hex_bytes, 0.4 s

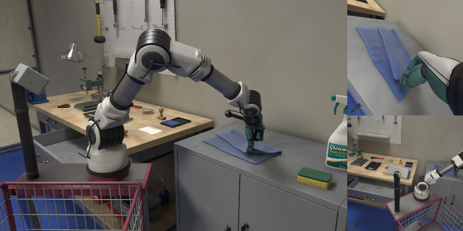R 293 461 1114, 0 100 0, 46 0 89, 0, tips 16 38 125, 17 51 125, 6 45 63, -10 43 56. Camera 684, -1 28 96, 100 3 0

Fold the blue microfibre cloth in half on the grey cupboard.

78C6D28A27F28035B9FFF800800800800800800800800800800800800
